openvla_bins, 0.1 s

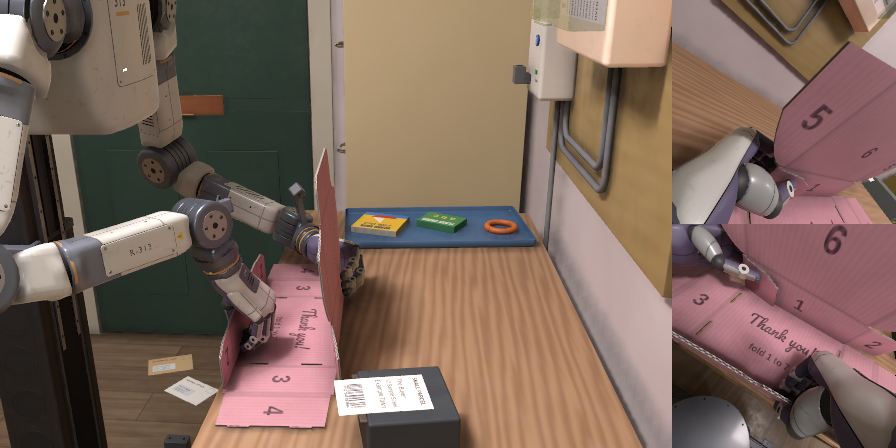R -155 176 1127, -30 79 53, 95 30 9, 0, tips 15 41 121, 19 55 123, 4 57 123, -13 56 120, -28 58 110. L 6 96 1234, -5 53 -85, -100 1 7, 2, tips 16 -38 122, 23 -54 124, 4 -55 125, -12 -57 121, -27 -58 108. Base. Camera 1331, -2 -94 -34

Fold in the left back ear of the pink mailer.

128 124 128 128 128 128 0 128 128 128 128 128 128 128 128 128 128 128 128 128 128 128 128 128 130 128 128 128 0 128 128 128 128 128 128 128 128 128 128 128 128 128 128 128 128 128 128
